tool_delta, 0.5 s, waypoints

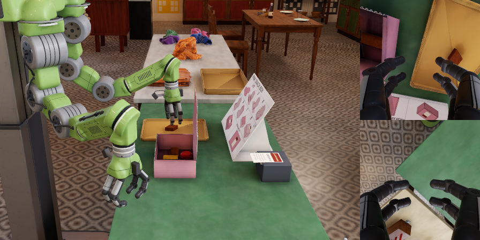R -145 637 932, 0 100 0, 65 0 76, 34, tips 18 -25 131, 18 25 130, -18 25 131, -18 -25 131. L -23 685 1643, 7 100 1, -26 1 97, 56, tips 19 36 146, 18 -36 146, -18 -36 147, -18 36 147. Base. Camera 797, 0 39 92, 100 -1 0

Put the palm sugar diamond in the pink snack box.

R500501500500500500499i500500500m500499500r500500500 L483617524498507482501t500500500i500499500m500499500r500500500 B500500500
